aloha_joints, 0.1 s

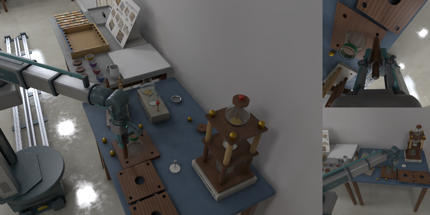R joints 53 91 136 151 0 -91 7, 497 -598 145, 0 0 -100, -87 -50 0, 21. Torso joints 587. Camera 297 -1339 1011, 34 66 -67, 89 -46 -1
[0.929, 1.592, 0.136, 0.151, 0.003, -1.593, 0.119, 0.21, 0.587]

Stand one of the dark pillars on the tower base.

[0.936, 1.585, 0.139, 0.154, 0.000, -1.583, 0.113, 0.13, 0.587]
